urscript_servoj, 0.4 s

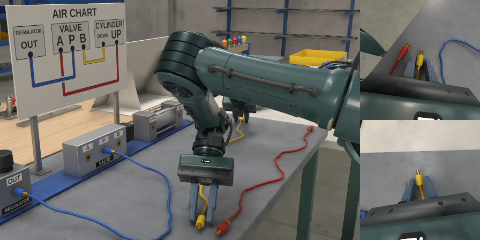R joints 65 49 -67 64 -146 85 -89, 578 -537 16, 16 -62 -77, -97 -26 0, 25. L joints 100 6 -126 90 -73 99 6, 383 138 16, -23 64 -73, 94 33 0, 23. Torso joints 361. Base. Camera 45 796 433, 49 -83 -29, -86 -51 0
servoj([1.1355, 0.8618, -1.1779, 1.1189, -2.5408, 1.4840, -1.5591]) # right
rq_move(196) # right
servoj([1.7536, 0.1037, -2.1919, 1.5769, -1.2740, 1.7255, 0.0974]) # left
rq_move(201) # left
set_torso([0.361])
set_base([0.000, 0.000, 0.0000])

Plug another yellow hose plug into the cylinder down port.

servoj([1.1353, 0.8562, -1.1802, 1.1122, -2.5448, 1.4797, -1.5570]) # right
rq_move(255) # right
servoj([1.7512, 0.1048, -2.1937, 1.5759, -1.2764, 1.7223, 0.0942]) # left
rq_move(254) # left
set_base([0.000, 0.000, 0.0002])
